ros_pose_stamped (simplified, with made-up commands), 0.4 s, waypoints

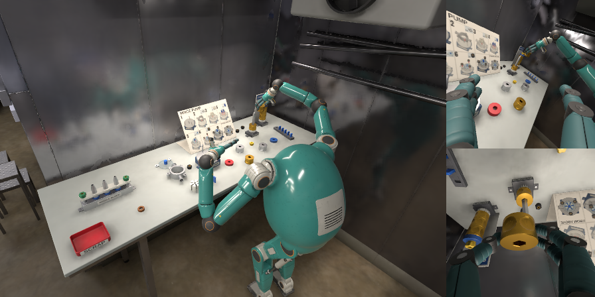R 688 -255 251, 53 6 -85, -11 99 0, 50, tips 0 -37 145, 12 31 147, -12 29 147. L 376 235 238, 60 -80 -7, -71 -57 41, 126, tips 0 75 145, 12 -74 147, -12 -74 147. Base. Camera -654 872 960, 72 -44 -53, -50 -87 4
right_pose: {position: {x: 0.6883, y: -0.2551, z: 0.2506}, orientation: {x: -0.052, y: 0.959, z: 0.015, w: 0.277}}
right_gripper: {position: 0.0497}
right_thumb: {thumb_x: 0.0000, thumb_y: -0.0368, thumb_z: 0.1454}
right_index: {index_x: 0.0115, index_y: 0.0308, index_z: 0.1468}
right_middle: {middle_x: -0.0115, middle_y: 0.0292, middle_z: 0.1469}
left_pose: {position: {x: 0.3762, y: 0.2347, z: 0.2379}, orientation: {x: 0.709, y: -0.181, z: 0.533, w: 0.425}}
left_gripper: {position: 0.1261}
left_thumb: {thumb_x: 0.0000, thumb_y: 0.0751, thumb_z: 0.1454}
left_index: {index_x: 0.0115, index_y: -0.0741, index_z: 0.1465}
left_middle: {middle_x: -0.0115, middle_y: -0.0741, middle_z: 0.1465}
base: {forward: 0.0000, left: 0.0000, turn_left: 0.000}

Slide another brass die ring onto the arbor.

right_pose: {position: {x: 0.7250, y: -0.2380, z: 0.2406}, orientation: {x: -0.090, y: 0.956, z: 0.022, w: 0.280}}
right_gripper: {position: 0.0349}
right_thumb: {thumb_x: 0.0000, thumb_y: -0.0082, thumb_z: 0.1366}
right_index: {index_x: 0.0115, index_y: 0.0069, index_z: 0.1398}
right_middle: {middle_x: -0.0115, middle_y: 0.0063, middle_z: 0.1400}
left_pose: {position: {x: 0.3756, y: 0.2349, z: 0.2380}, orientation: {x: 0.709, y: -0.181, z: 0.533, w: 0.426}}
base: {forward: -0.0001, left: 0.0001, turn_left: 0.000}
